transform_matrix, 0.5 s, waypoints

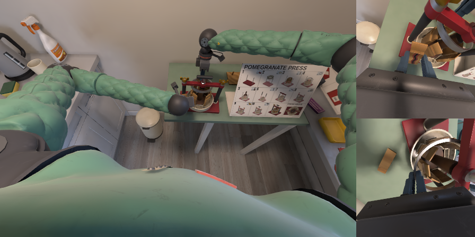R 738 -12 133, -20 -2 -98, -97 -9 21, 6. L 561 60 119, 65 -5 -75, 18 -96 22, 31. Base. Camera 130 14 716, 47 9 -88, 19 -98 0
right matrix: 0.097 -0.974 -0.205 0.738 -0.995 -0.094 -0.021 -0.012 0.001 0.206 -0.979 0.133; gripper: 0.006
left matrix: 0.735 0.179 0.654 0.561 0.276 -0.960 -0.047 0.060 0.620 0.216 -0.755 0.119; gripper: 0.031
base: 0.000 0.000 0.000

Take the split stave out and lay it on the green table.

right matrix: 0.097 -0.973 -0.209 0.738 -0.995 -0.094 -0.020 -0.012 0.000 0.210 -0.978 0.133; gripper: 0.000
left matrix: 0.842 0.459 0.283 0.649 0.528 -0.809 -0.258 0.186 0.111 0.367 -0.924 0.092; gripper: 0.000
